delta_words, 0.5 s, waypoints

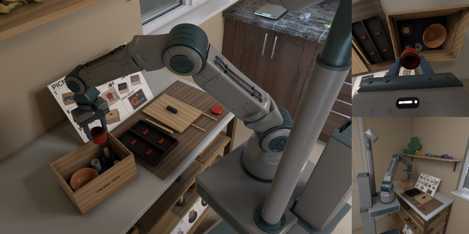R -298 694 680, -1 100 0, -73 0 -68, 50. Base. Camera 892, -2 68 73, 100 3 0

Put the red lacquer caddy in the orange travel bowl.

R left 54 down 19 near 96 tipaway 0 close 10 B500500500
